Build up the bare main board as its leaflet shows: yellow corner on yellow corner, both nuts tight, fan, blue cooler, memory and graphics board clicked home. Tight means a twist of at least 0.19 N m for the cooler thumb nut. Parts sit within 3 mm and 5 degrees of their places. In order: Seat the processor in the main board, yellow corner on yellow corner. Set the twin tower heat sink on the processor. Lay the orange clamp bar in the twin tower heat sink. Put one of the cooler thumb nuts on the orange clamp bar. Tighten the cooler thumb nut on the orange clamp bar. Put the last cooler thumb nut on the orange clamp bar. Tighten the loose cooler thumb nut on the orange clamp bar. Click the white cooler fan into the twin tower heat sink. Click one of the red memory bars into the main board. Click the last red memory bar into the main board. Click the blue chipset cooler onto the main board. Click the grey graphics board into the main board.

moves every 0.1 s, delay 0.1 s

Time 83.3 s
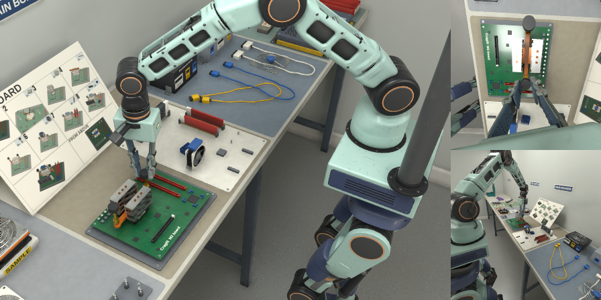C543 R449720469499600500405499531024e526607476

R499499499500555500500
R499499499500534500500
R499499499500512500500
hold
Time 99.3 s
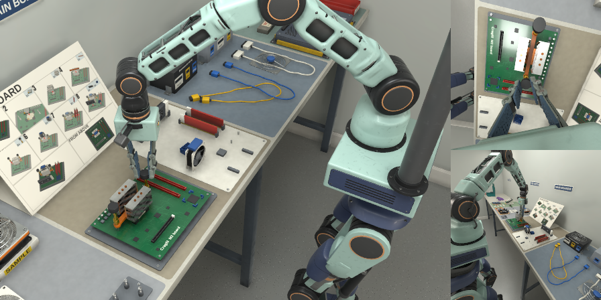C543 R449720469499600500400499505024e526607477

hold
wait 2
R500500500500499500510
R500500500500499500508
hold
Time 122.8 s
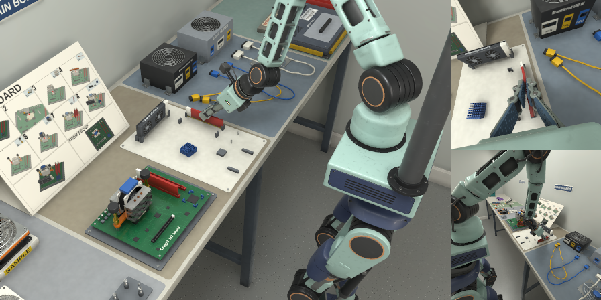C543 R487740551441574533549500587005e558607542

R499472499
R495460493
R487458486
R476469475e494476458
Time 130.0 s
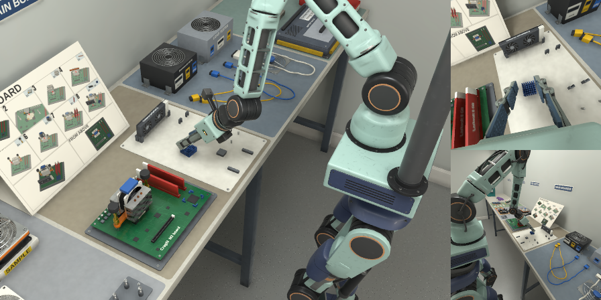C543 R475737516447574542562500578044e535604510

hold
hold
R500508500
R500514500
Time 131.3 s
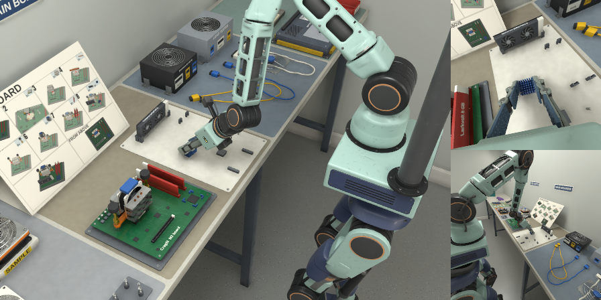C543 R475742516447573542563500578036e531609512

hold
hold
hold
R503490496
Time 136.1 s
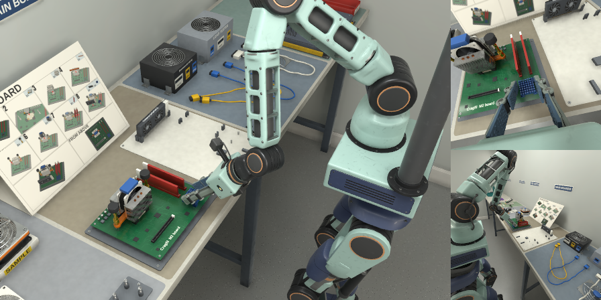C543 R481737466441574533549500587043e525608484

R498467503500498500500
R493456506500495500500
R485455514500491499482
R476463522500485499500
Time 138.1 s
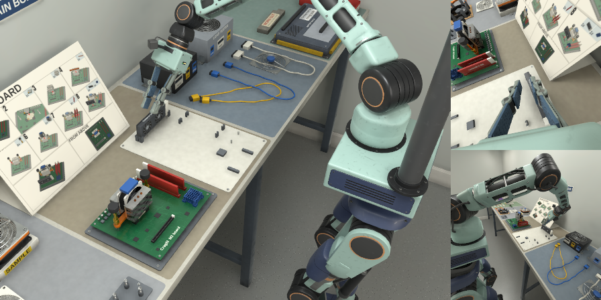C543 R447723541460579453420495560025e552627552

R500513513501494500500
R499506504501498500500
hold
hold
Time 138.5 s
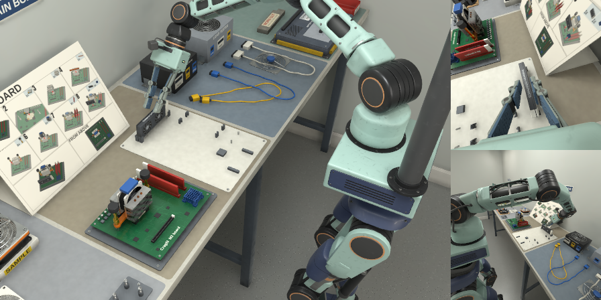C543 R447728546465579450415495553025e548638554

hold
hold
R498501501500498500500
R497502501500496501500
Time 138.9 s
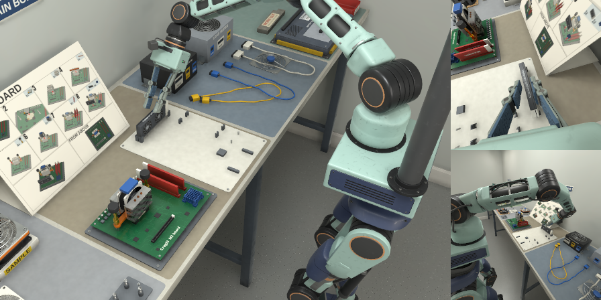C543 R447728546465579451415495553025e548637554

R498508500500496500500
R499512500
R500515500
R500516500
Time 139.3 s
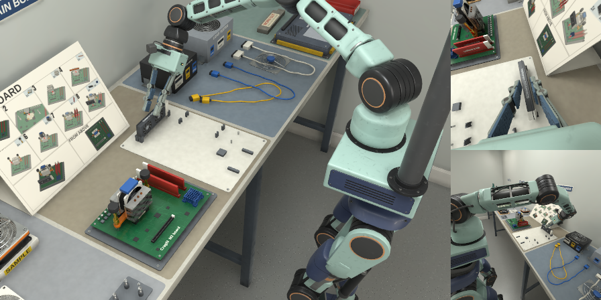C543 R446732546467580449413495549025e545641554

R500515500
R500514500
R500511500
R500506500
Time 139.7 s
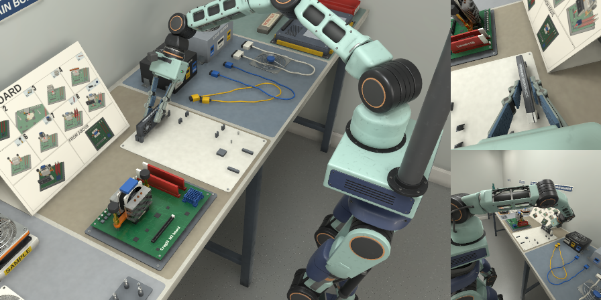C543 R446738546467579449413495549025e544645554

R500502500
hold
R500500500500500500482
hold
hold
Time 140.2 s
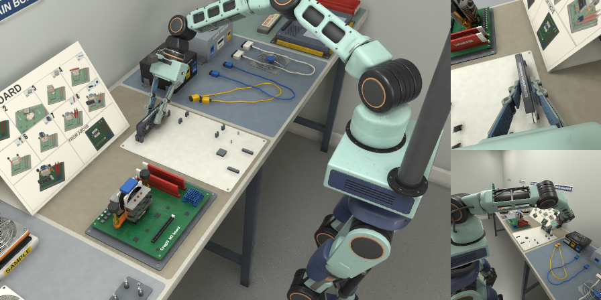C543 R446739546467579449413495549025e544646554

hold
hold
hold
hold
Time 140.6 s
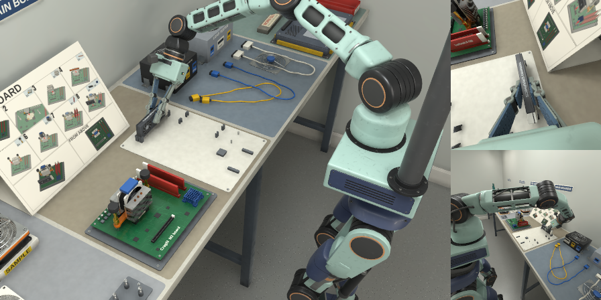C543 R446739546467579449413495549016e544646554

hold
R500486500
R501471499
R505458493e513470499
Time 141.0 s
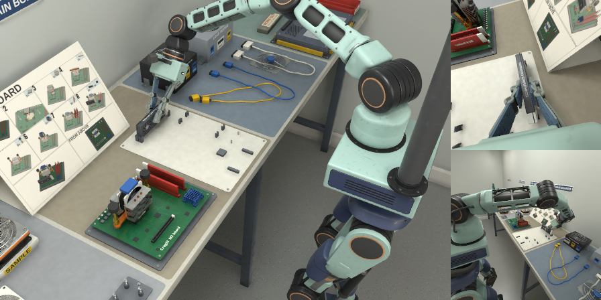C543 R446737546467579449413495549016e545645554

R511455484
R518463472499500500500
R524476461
R527490455499500499500
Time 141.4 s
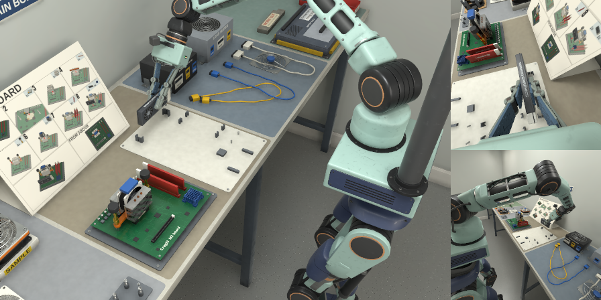C543 R451720540466580450413495550016e552629553

R528498454
R527502452499499499500e515479494
R525502450499499499500e511482493
R521502449e505483490
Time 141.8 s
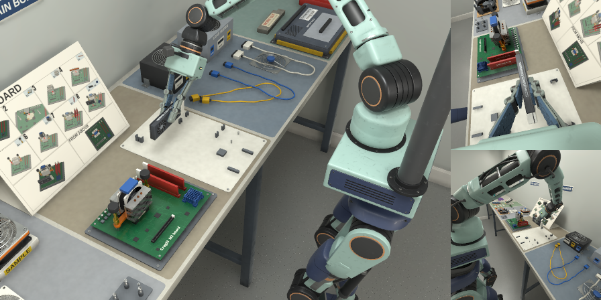C543 R462718519466579449413495550016e560616550

R518502448499499499500e500485488
R515502446e495487486
R510501446499500499500e490489485
R505502445e485492483
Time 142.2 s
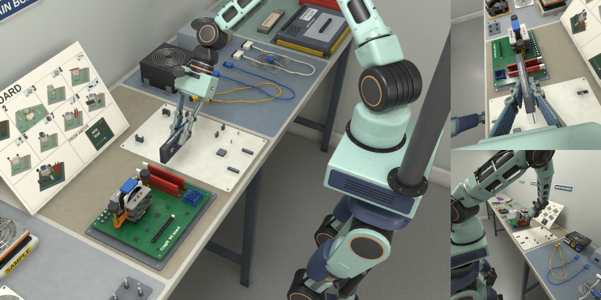C543 R470719496467579448413496549016e561609545

R500502445499500499500e480494480
R495501446e476496477
R491501446500500499500e473497474
R489502446500500499500e471499471
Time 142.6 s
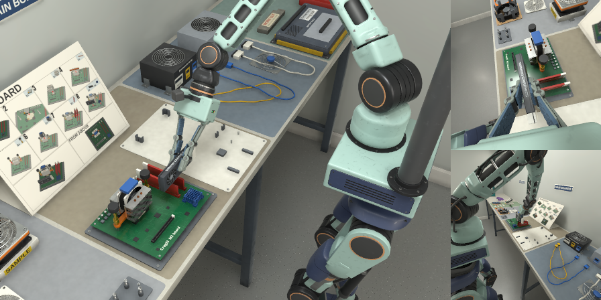C543 R470720473468579448413498550016e552606536

R488504448e471502470
R489511451499500500500e470507471
R490518457e470513475
R494522473
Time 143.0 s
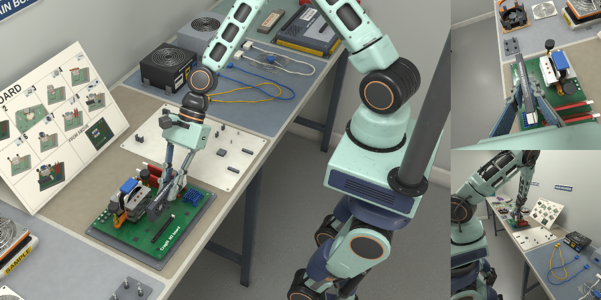C543 R465723449469579447413499550016e539607523

R497521488500500500500
R499513497
R500504500
hold
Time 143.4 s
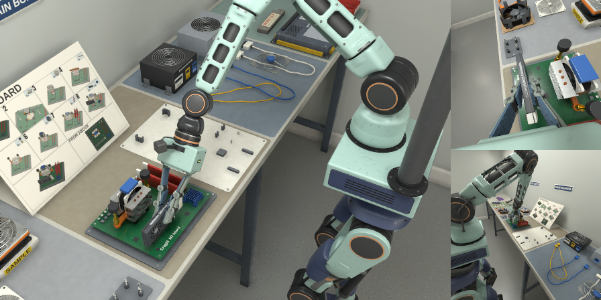C543 R463731442470579447413500549016e531612519

hold
hold
hold
R500502500
R500504500
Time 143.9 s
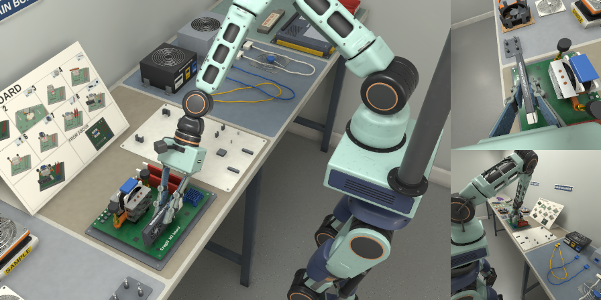C543 R463731442470579447413500549016e531612519

R500506500
R500506500
R500505500
R500503500
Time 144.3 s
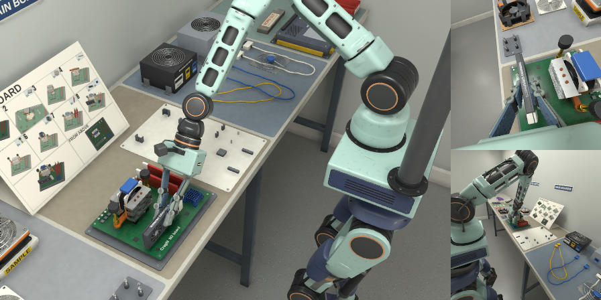C543 R463733442470579447413500549016e530614519

hold
R500502500
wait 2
R500507500
R500512500
R500517500
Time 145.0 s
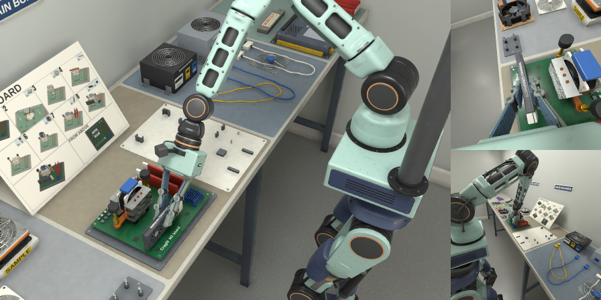C543 R463734442469579447413499549016e529615519

R500521500
R500522500
R500520500
R500514500
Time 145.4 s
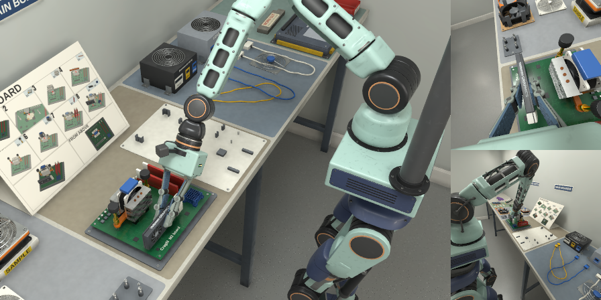C543 R463734442468578446413499549016e529616520

R500507500
R500503500
R500499500
hold
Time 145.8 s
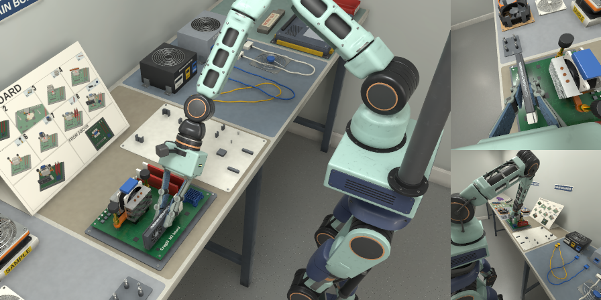C543 R463734442468578446413499549016e530616521

hold
R500499500501500499510
R500499500501500499507
hold
hold
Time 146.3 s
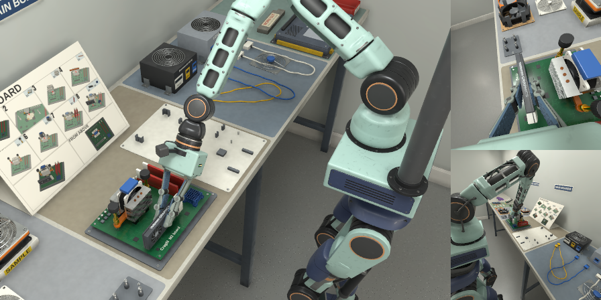C543 R463734442469578446413499549016e530616521

hold
hold
R500499500
R500489500
